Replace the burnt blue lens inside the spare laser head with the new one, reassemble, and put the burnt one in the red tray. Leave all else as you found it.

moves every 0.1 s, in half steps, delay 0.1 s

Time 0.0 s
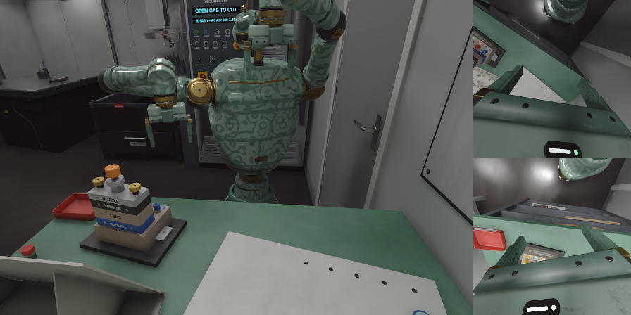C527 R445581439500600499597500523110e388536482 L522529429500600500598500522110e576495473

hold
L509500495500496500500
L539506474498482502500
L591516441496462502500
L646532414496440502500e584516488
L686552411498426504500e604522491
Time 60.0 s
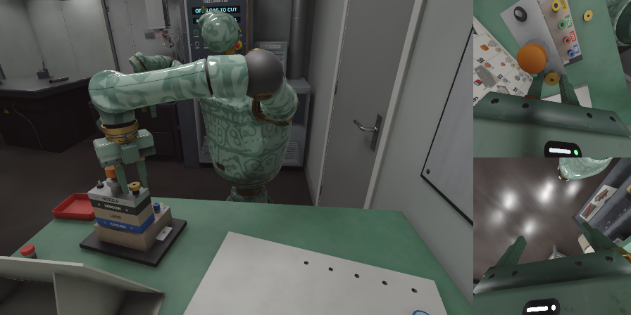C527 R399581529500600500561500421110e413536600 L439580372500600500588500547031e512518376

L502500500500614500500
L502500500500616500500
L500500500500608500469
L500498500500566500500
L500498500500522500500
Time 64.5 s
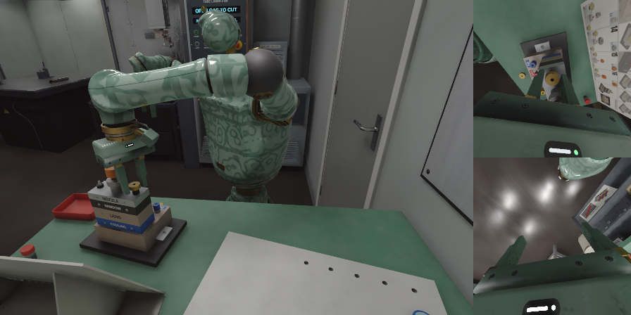C527 R399581529500600500561500421110e413536600 L439580372499600500424499436031e512518376

L502498500500616500500
L502498500500616500500
L500498500500614502500
L500500500500616502500e498496502
L502500500500616500500
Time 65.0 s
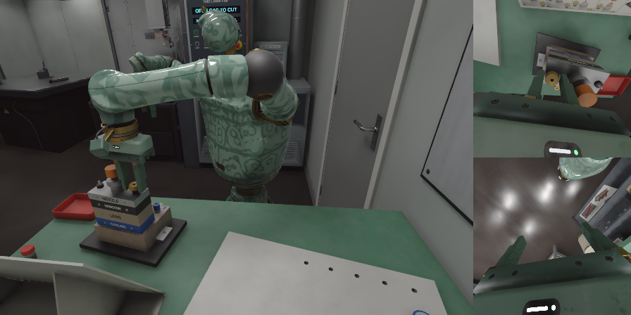C527 R399581529500600500561500421110e413536600 L439580371499600500408499540031e512519376

L502498502498616500500
L500498502500616500500
L500498500500616500500
L502500500500616500500
L502500500500614500500
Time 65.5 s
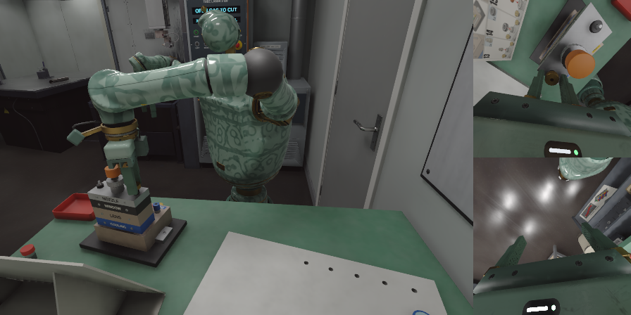C527 R399581529500600500561500421110e413536600 L439580372500600500497500600031e511518376

L500500500500614500500
L500498500500616500500
L500498500500616500500
L502498500500616500500e504494502
L502498500500614500500
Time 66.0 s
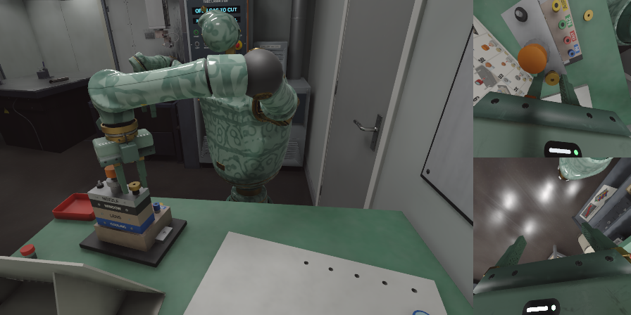C527 R399581529500600500561500421110e413536600 L439580371500600499588501547031e511519376

L500498502500616500500
L500500502500616500500
L502500500500616500500
L502500500500588500469
L500500500500542500500
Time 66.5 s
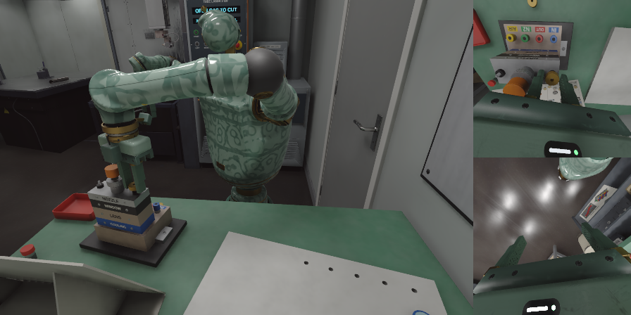C527 R399581529500600500561500421110e413536600 L439580372499600499583500444031e512518376

hold
hold
L500500500500472500500
L500500500500426500500
L500500500500394500500
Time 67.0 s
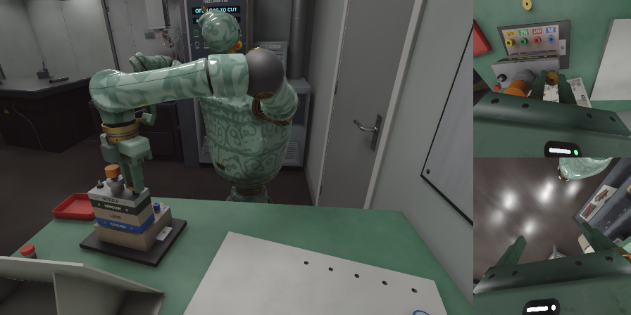C527 R399581529500600500561500421110e413536600 L439580372499600499586500449024e512518376

L500500500500386500500e498494504
L500500500500384500500
L502500500500384500500
L502500500502384500500
L502500500502384500500
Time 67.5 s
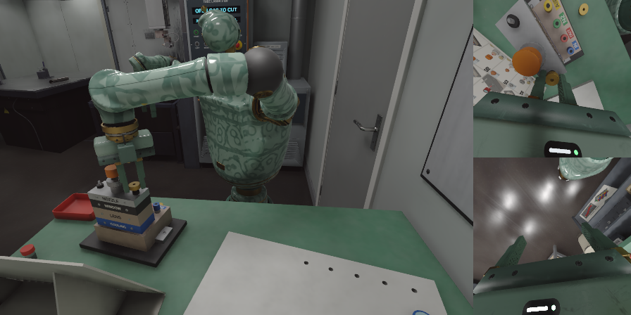C527 R398581529500600500561500421110e413536600 L439580372499600499584501554024e512518376

L502500500500384500500
L502500500500384500500
L502500500500384500500e498494504
L502500500500384500500
L502500500500384500500
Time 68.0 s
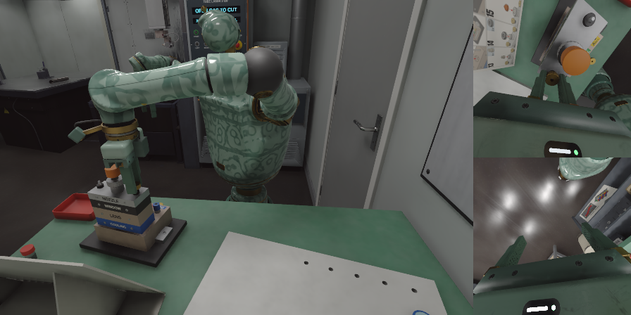C527 R399581529500600500561500421110e413536600 L439580371499600499489501599024e512518376

L502500500502384500500
L502500500502384500500
L502500500500384500500
L502500500500384500500
L502500500500384500500
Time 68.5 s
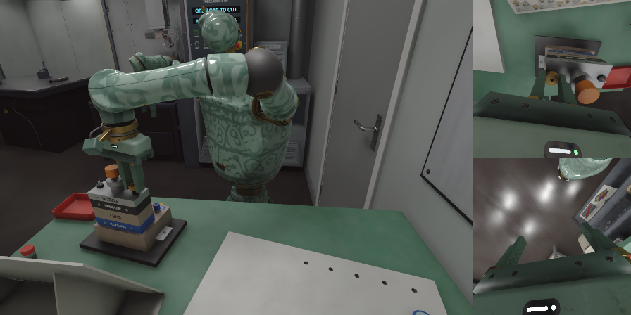C527 R399581529500600500561500421110e413536600 L439580371499600499406500533024e512518376

L502500500500384500500
L502500500500384500500e500496502
L500500500500384500500
L500500502500384500500
L500500500500384500500
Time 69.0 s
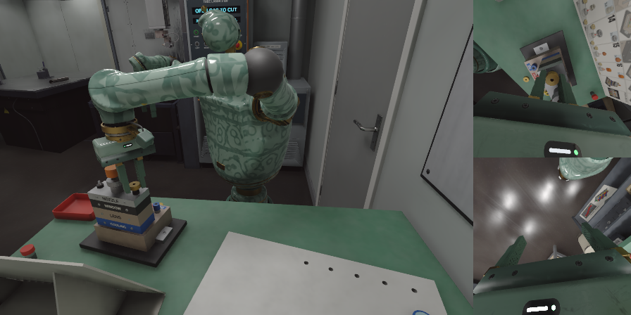C527 R399581529499600500561500421110e413536600 L439580371500600499429499430024e511518376

L500500500500384500500
L500498500500410502500
L502494500500458502500
hold
L500496500
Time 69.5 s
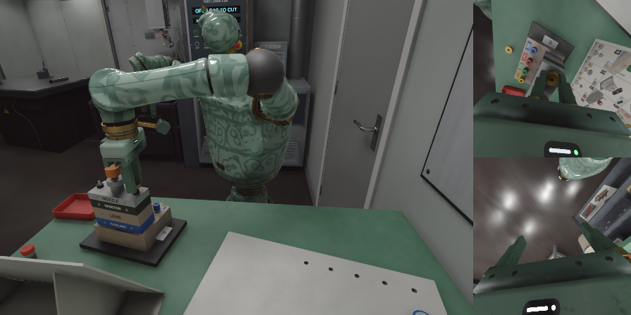C527 R399581529500600500561500421110e413536600 L439579371499600499496499400024e512518376

hold
hold
L502486500
L502476504500504500500
L510480519500522500500
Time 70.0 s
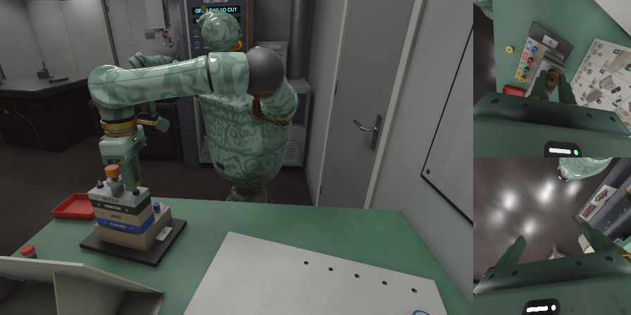C527 R399581529500600500561500421110e413536600 L439577371499600499495499400024e512518376

L519490534500544500500e518484504
L529506553500568500500
L537524570500586498500
L539538572500594498500
L539550570502598500500
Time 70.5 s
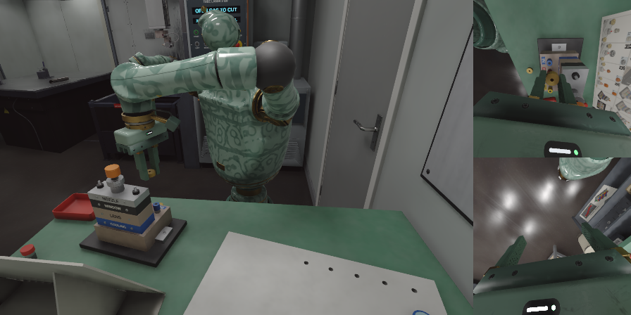C527 R399581529500600500561500421110e413536600 L446579385499600499440499420024e517515376

L535562566502598500500
L532570560500598500500
L527576551500598500500e491522491
L522580542500598500500e483526492
L517586532500600500500e475532493
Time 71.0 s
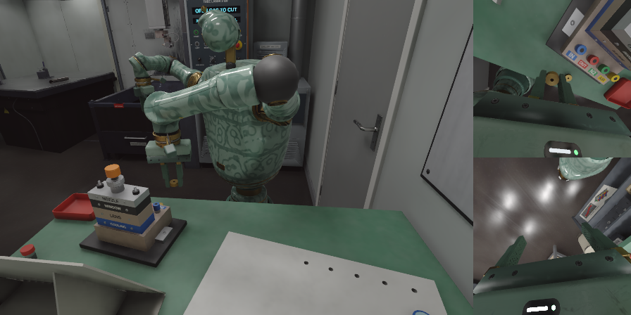C527 R399581529500600500561500421110e413536600 L454598401499600499400499503024e518521373

L514588522500596500500e472532495
L509580513500586500500
L505566507500570500500
L502548502500540500500
L502530502
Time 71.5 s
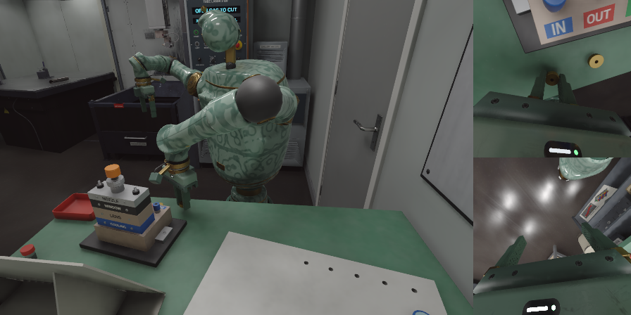C527 R399581529500600500561500421110e413536600 L457620405500600500431500573024e511530371

L502520500
L502514500
hold
L500502500
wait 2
L500502500500500500510
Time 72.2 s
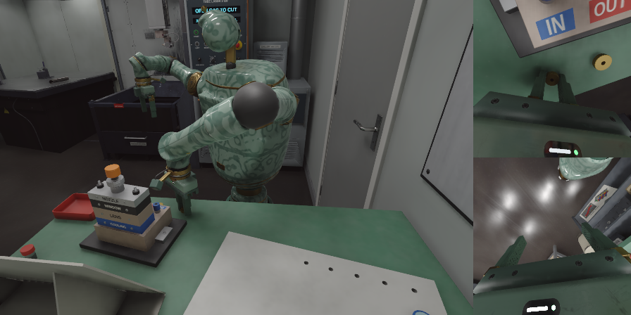C527 R399581529499600500561500421110e413536600 L457624405500600499433500574024e509533371

L500502500500500500509
hold
hold
hold
hold
L500486500
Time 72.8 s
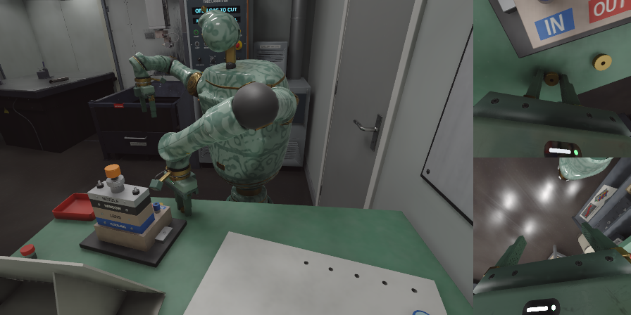C527 R399581529500600500561500421110e413536600 L456624406500600500433500574033e509533371

L500468500500494500500
L492444501500470500500
L478424502500444500500
L460414500500426500500
L442410500500414500500e477460524
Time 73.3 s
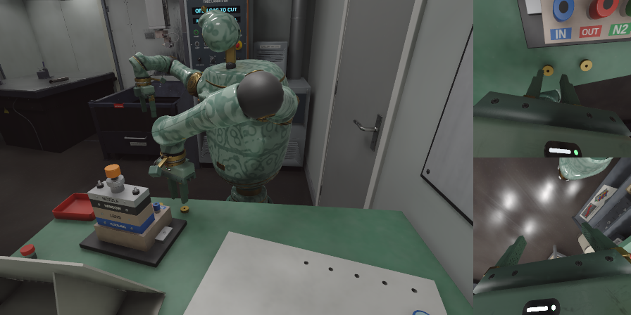C527 R399581529499600500561500421110e413536600 L453610406499600500414500551033e511528372

L428412497500410500500e463462530
L421416490500410500497e459468532
L420424478500410500500e456474534
L421430466500412500500e458478534
L425436450500412500500e456482536
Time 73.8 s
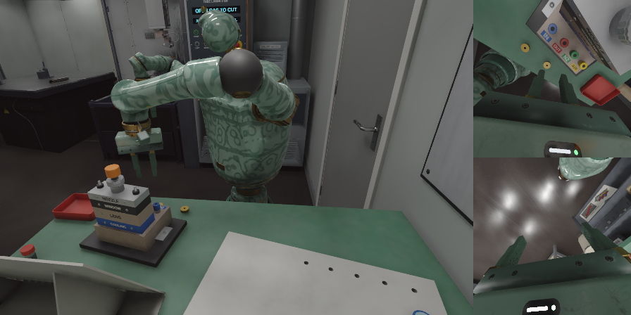C527 R399581529499600500561500421110e413536600 L432587402500600500406500467030e502519380

L430442435500412502500e457492532
L441456426500416502500
L452472423498424500500
L466492436498440500500
L482514458498460502500
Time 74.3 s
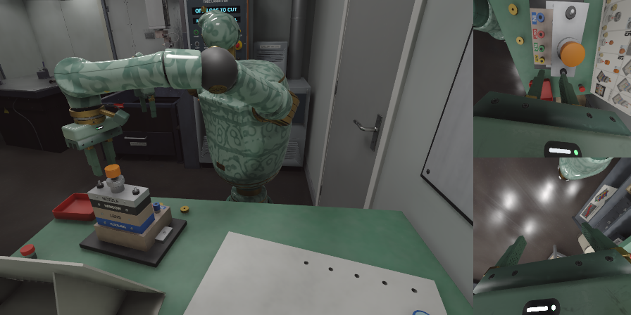C527 R399581529499600500561500421110e414536600 L416575384500600500457500410030e489518388

L494528477498480502500
L501532492
L500524498
L500512500
L502508500
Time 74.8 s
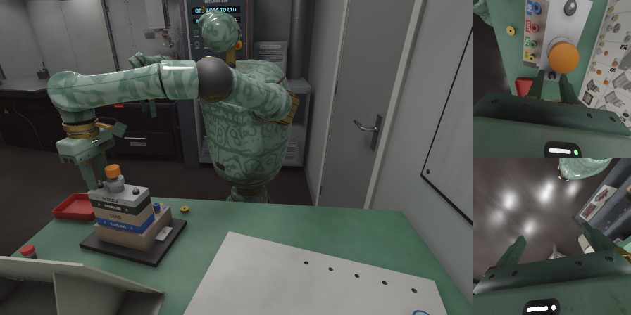C527 R399581529500600500561500421110e414536600 L414581379499600500470500405030e487522388

L502508500500500500470
hold
hold
hold
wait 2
L500492500
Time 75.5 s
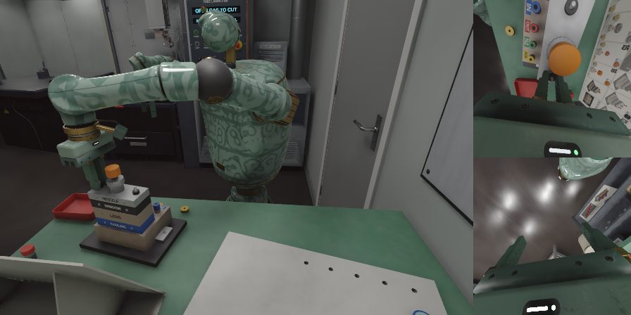C527 R399581529500600500561500421110e413536600 L414582379499600500470500405015e487523387

L500482500
L500470500
L502462502
L504472519500508500500
L508490539500516500500
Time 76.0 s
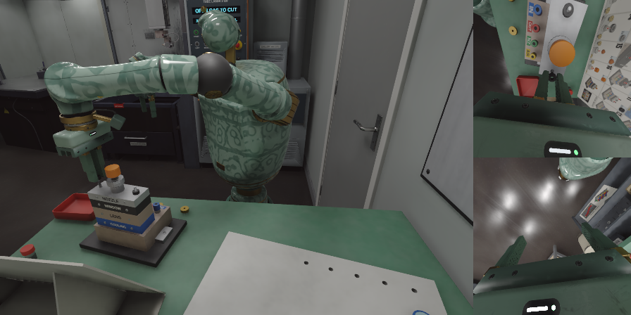C527 R399581529500600500561500421110e413536600 L414576380499600500469499405015e487520389

L514512564500524500500
L520534582500532500500
L521554587500538500500
L518568582502540500500
L517584572502540500500
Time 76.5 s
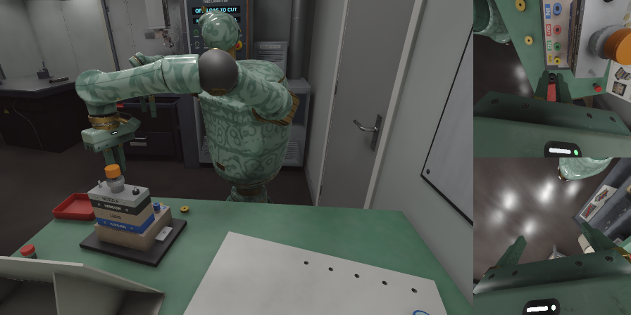C527 R399581529500600500561500421110e413536600 L418585400499600499443498418015e490519387

L514594562502540500500
L511602547500540500500
L509604533500540500500
L506596521500536500500
L503578510500528500500
